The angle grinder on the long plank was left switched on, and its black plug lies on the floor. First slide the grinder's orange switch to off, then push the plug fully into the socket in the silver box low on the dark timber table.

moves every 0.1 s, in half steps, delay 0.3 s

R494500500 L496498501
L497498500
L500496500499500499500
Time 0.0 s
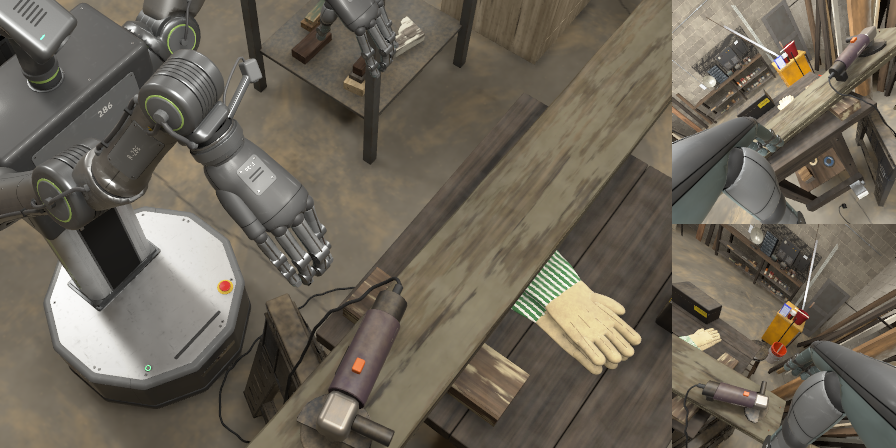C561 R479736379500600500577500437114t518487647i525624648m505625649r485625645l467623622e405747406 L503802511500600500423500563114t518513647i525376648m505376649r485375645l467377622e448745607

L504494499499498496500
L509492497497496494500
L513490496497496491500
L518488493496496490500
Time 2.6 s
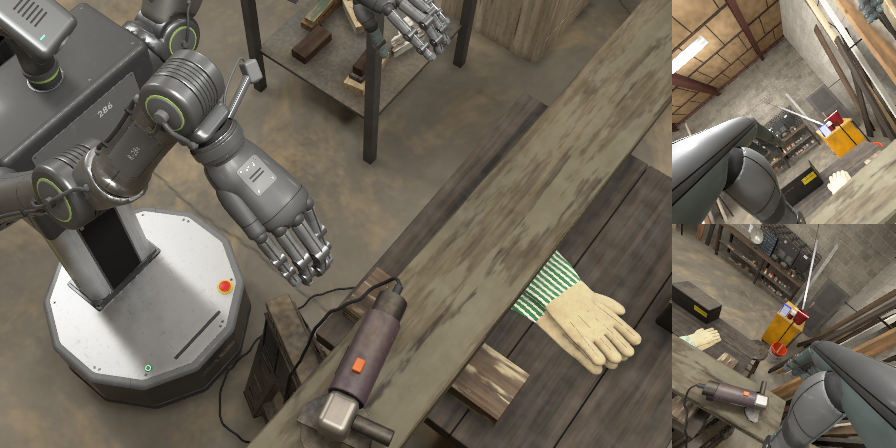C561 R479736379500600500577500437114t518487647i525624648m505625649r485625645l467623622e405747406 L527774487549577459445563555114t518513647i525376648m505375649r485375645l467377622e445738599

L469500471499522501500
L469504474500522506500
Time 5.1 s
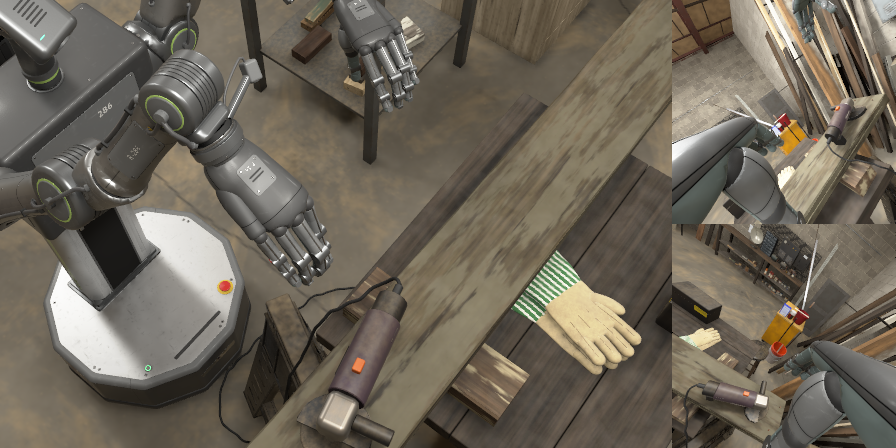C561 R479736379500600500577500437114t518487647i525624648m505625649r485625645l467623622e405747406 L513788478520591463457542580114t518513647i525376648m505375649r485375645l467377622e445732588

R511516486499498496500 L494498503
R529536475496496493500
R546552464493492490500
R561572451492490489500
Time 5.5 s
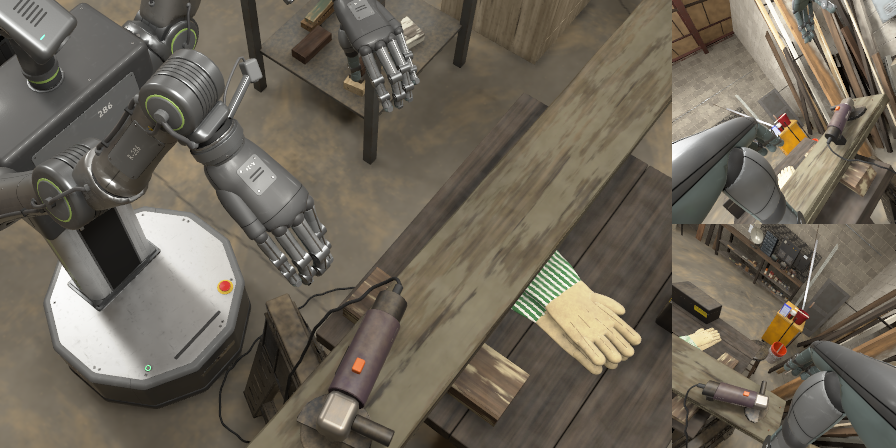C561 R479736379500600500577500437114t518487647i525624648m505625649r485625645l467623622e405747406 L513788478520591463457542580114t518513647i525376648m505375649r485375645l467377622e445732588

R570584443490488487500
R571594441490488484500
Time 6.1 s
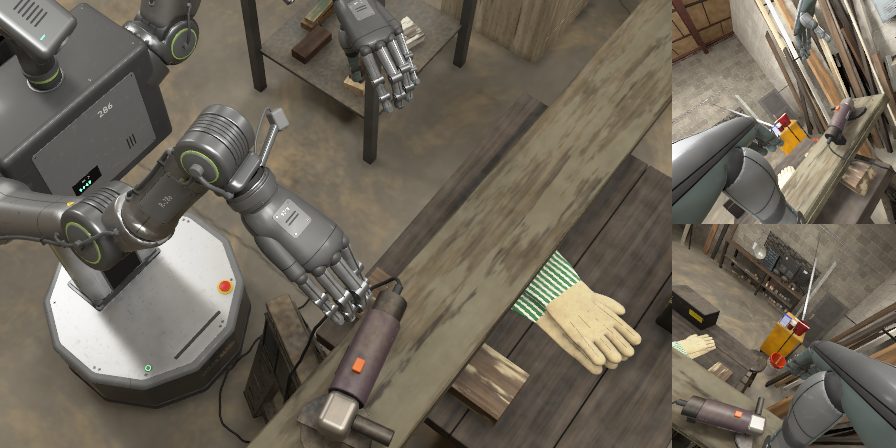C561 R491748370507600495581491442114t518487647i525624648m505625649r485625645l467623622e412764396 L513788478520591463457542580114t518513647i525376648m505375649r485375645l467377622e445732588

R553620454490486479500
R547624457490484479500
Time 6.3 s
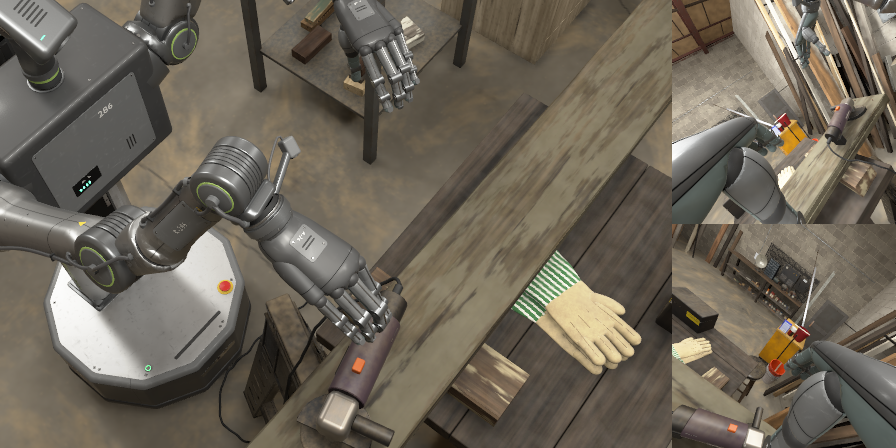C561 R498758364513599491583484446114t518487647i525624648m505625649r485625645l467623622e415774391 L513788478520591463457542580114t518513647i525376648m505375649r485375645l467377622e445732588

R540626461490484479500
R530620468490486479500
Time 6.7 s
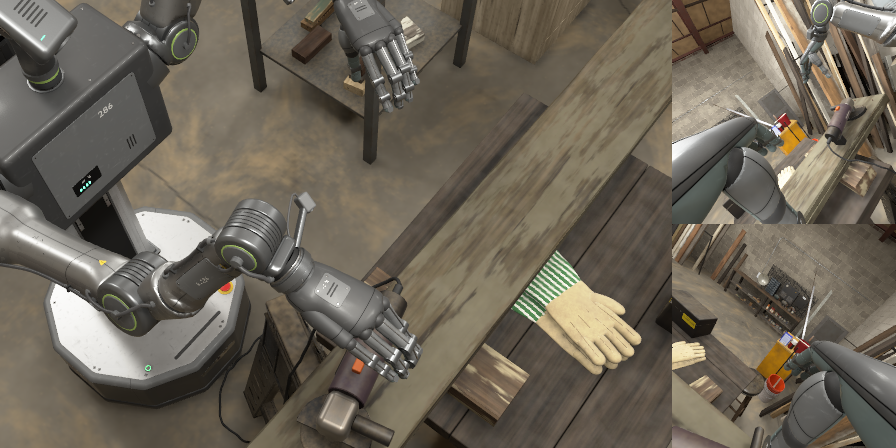C561 R509777356524596486584472454114t518487647i525624648m505625649r485625645l467623622e418797383 L513788478520591463457542580114t518513647i525376648m505375649r485375645l467377622e445732589

R507560487496494487500
R501534493497496491500
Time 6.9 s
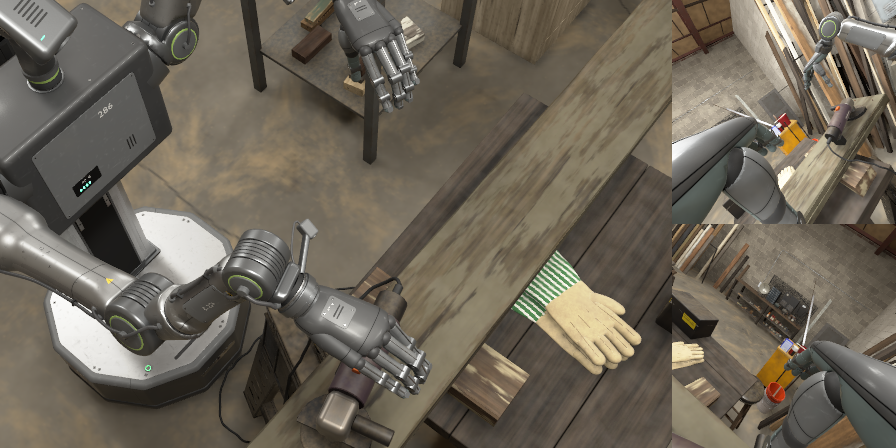C561 R512785354529595485585467458114t518487647i525624648m505625649r485625645l467623622e418809380 L513788478520591463457542580114t518513647i525376648m505375649r485375645l467377622e445732589

hold
hold
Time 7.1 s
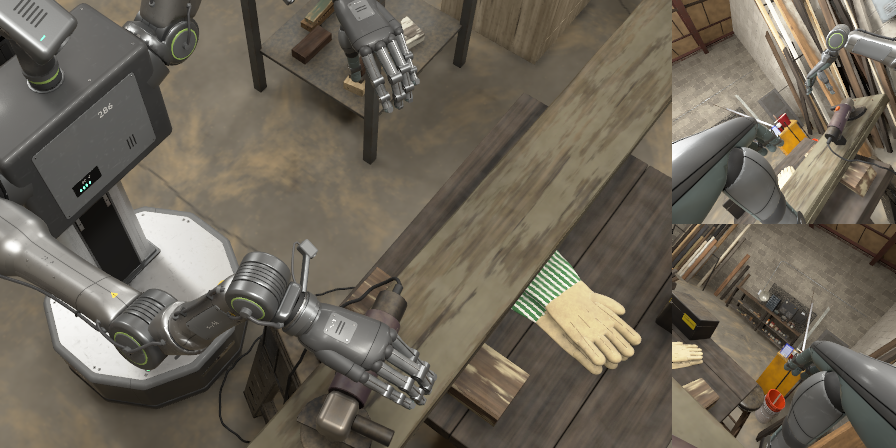C561 R514796352536592484584461462114t518487647i525624648m505625649r485625645l467623622e417819379 L513788478520591463457542580114t518513647i525376648m505375649r485375645l467377622e445732589

hold
hold
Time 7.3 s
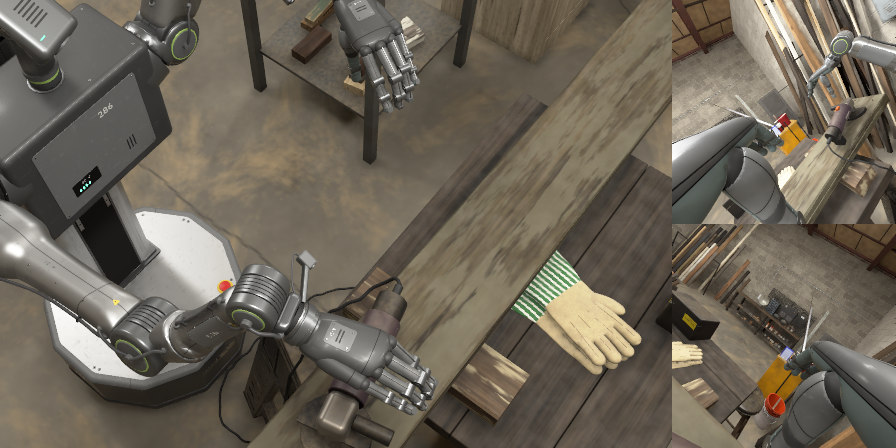C561 R515799351539591483583458464114t518487647i525624648m505625649r485625645l467623622e416824378 L513788478520591463457542580114t518513647i525376648m505375649r485375645l467377622e445732589

hold
hold
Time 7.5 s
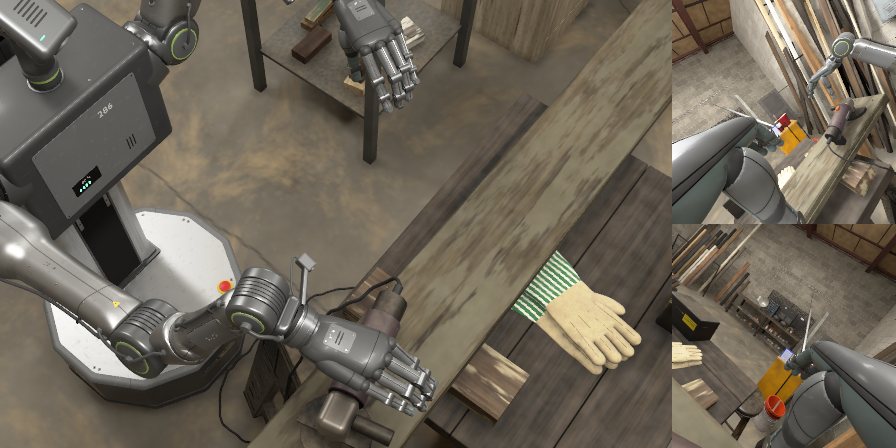C561 R515800351539590483583457464114t518487647i525624648m505625649r485625645l467623622e416825378 L513788478520591463457542580114t518513647i525376648m505375649r485375645l467377622e445732589

R493496499
R492494500
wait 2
R494498500
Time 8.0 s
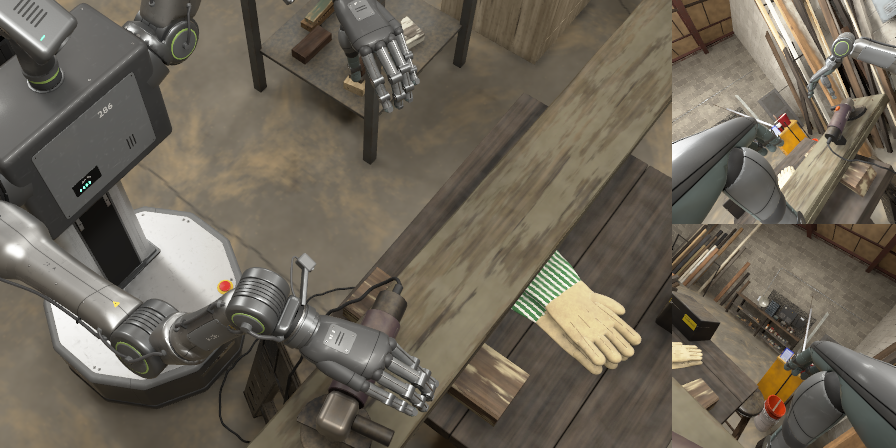C561 R515800351539590483583457464114t518487647i525624648m505625649r485625645l467623622e416825378 L513788478520591463457542580114t518513647i525376648m505375649r485375645l467377622e445732589

hold
hold
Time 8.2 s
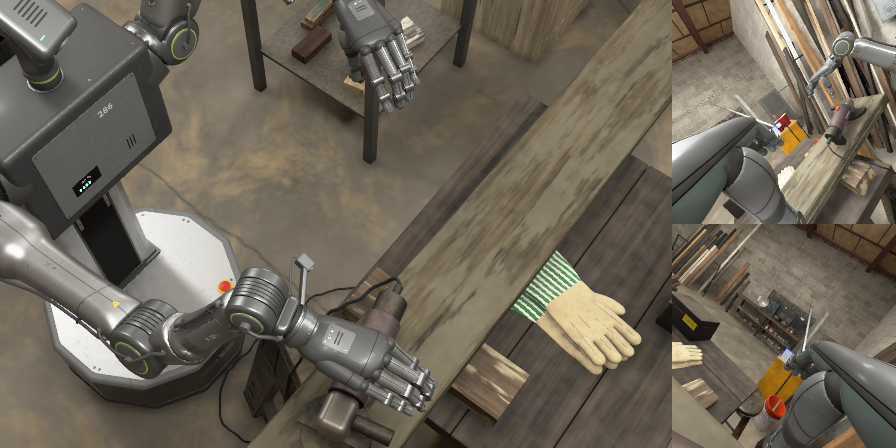C561 R515800351539590483583457464114t518487647i525624648m505625649r485625645l467623622e416825378 L513788478520591463457542580114t518513647i525376648m505375649r485375645l467377622e445732589

R496510499
R496522499
R497540497
R497550497
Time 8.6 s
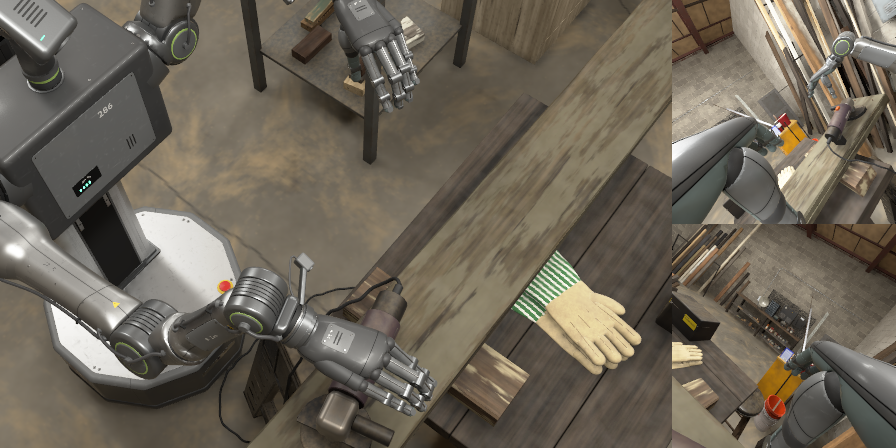C561 R515800351539590483583457464114t518487647i525624648m505625649r485625645l467623622e416825377 L513788478520591463457542580114t518513647i525376648m505375649r485375645l467377622e445732589

R497550497
R499540501
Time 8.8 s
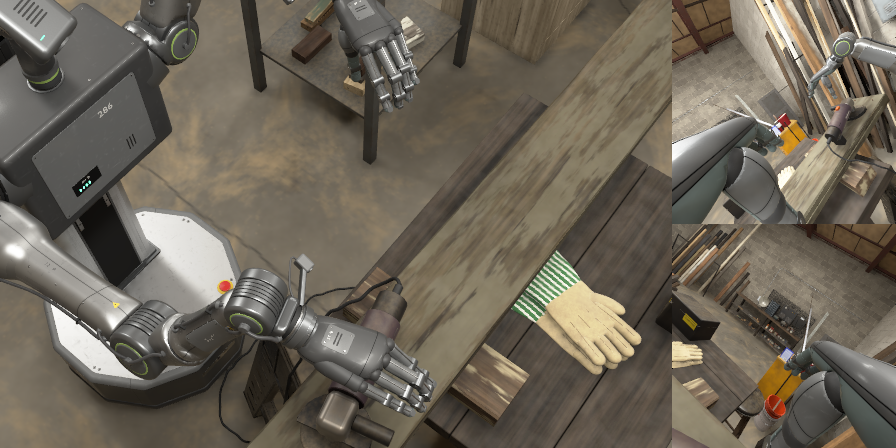C561 R515801351539590483583457464114t518487647i525624648m505625649r485625645l467623622e416827377 L513788478520591463457542580114t518513647i525376648m505375649r485375645l467377622e445732589

R500524508
R503512514
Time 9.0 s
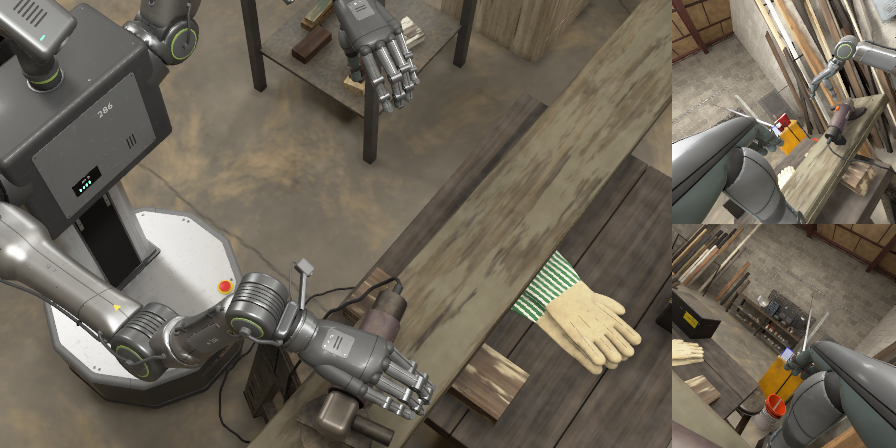C561 R515804350539590483583457464114t518487647i525624648m505625649r485625645l467623622e415830378 L513788478520591463457542580114t518513647i525376648m505375649r485375645l467377622e445732589

R504504518
R504502518
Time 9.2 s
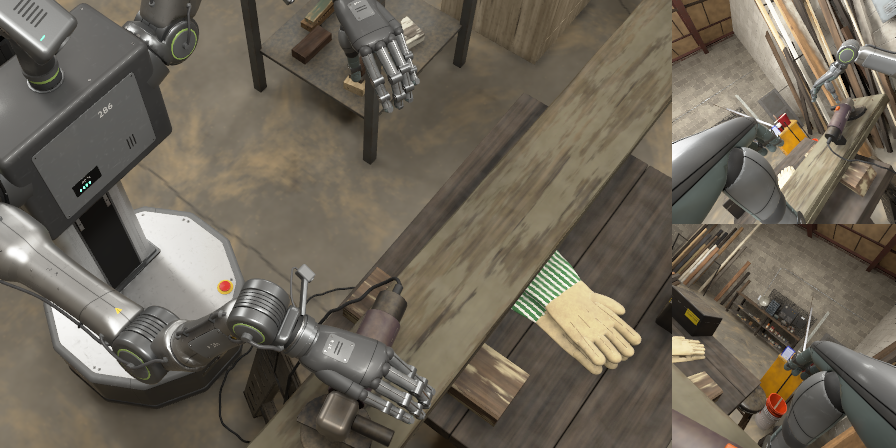C561 R515809350539590483583457464114t518487647i525624648m505625649r485625645l467623622e415834378 L513788478520591463457542580114t518513647i525376648m505375649r485375645l467377622e445732589

R505500520
R505500520
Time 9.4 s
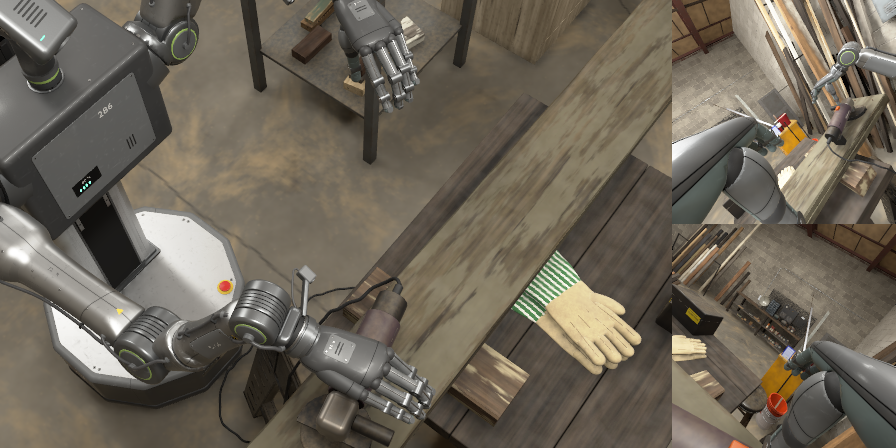C561 R515810351539590483583457464114t518487647i525624648m505625649r485625645l467623622e415835379 L513788478520591463457542580114t518513647i525376648m505375649r485375645l467377622e445732589

R507500518
R504500516t504499500
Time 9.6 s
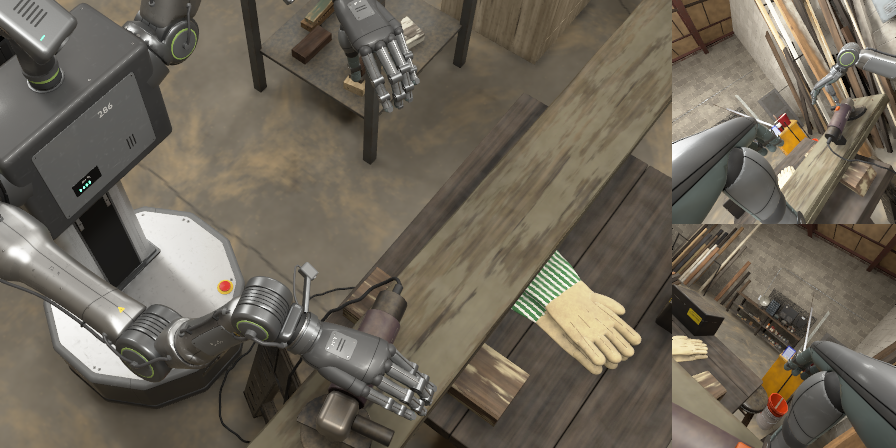C561 R516811353539590483583457464114t517487647i525624648m505625649r485625645l467623622e416835380 L513788478520591463457542580114t518513647i525376648m505375649r485375645l467377622e445732589

R501498510t504499500
R497496503t501500500
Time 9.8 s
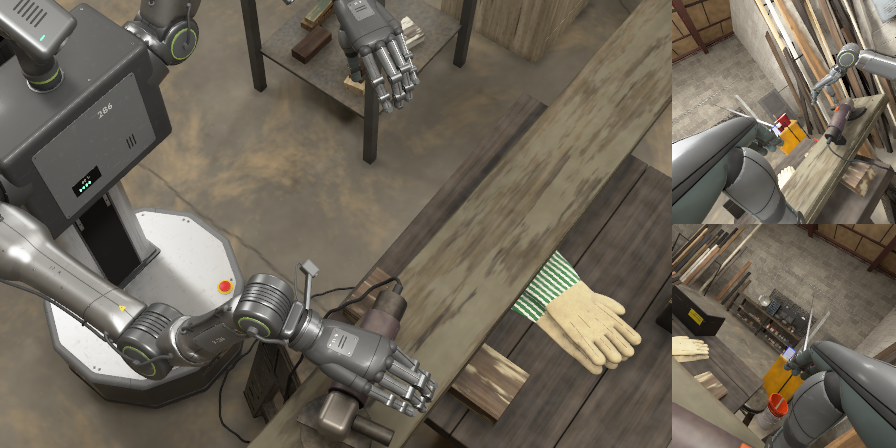C561 R516811354539590483583457464114t515488647i525624648m505625649r485625645l467623622e416835381 L513788478520591463457542580114t518513647i525376648m505375649r485375645l467377622e445732589

R496484499t502500500
R494468497
